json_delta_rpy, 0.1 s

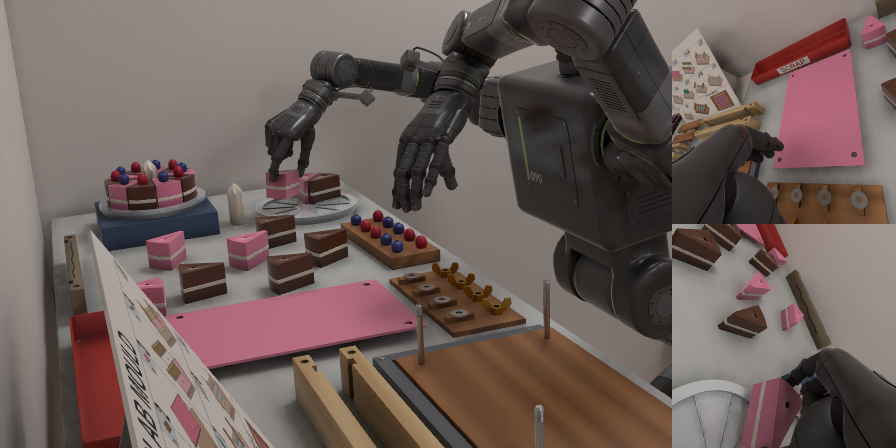R 428 -408 950, 24 -14 -96, 81 58 11, 43, tips 15 7 124, 15 86 126, 6 45 63, -10 42 56, -22 42 51. L 355 99 1014, 0 0 -100, -87 -50 0, 96, tips 15 12 123, 21 -106 124, 4 -106 125, -13 -107 122, -28 -104 102. Base. Camera 841 1257 1337, -28 -92 -28, -95 31 -7

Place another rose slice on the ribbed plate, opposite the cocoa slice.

{"right": {"position": {"x": -0.5, "y": 0.2, "z": -6.5}, "grip": 0.29}}
